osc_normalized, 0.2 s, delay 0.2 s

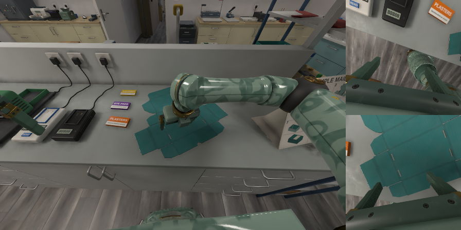R 432 -44 113, 26 10 -96, 23 -97 -4, 110. L 349 385 237, 0 0 -100, 0 -100 0, 110. Base. Head -5 49. Camera 155 -6 484, 66 -6 -75, -8 -100 0

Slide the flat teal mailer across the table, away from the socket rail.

[0.038, -0.064, -0.034, -0.017, -0.045, -0.025, -1.00, 0.000, 0.000, 0.000, 0.000, 0.000, 0.000, -1.00, 0.000, 0.000, 0.000, 0.000, 0.000]
